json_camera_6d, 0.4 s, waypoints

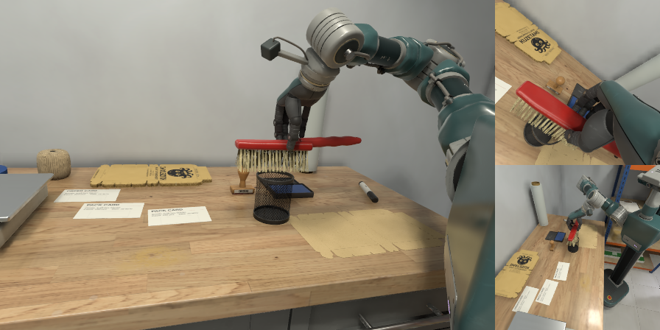R 81 -51 641, -9 95 29, -27 -30 92, 30, tips 15 22 125, 20 68 126, 4 67 125, -12 67 122, -28 64 109. Camera 296, 8 -96 -28
{"arm": {"position": [0.081, -0.051, 0.641], "rotation": [-0.960, -0.004, -0.282, -0.267, -0.302, 0.915], "gripper": 0.030, "thumb": [0.015, 0.022, 0.125], "index": [0.020, 0.068, 0.126], "middle": [0.004, 0.067, 0.125], "ring": [-0.012, 0.067, 0.122], "little": [-0.028, 0.064, 0.109]}}

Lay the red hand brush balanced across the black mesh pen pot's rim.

{"arm": {"position": [0.080, -0.047, 0.643], "rotation": [-0.959, -0.004, -0.282, -0.266, -0.320, 0.909], "gripper": 0.016, "thumb": [0.015, 0.048, 0.117], "index": [0.020, 0.053, 0.121], "middle": [0.004, 0.061, 0.123], "ring": [-0.012, 0.062, 0.121], "little": [-0.028, 0.065, 0.109]}}
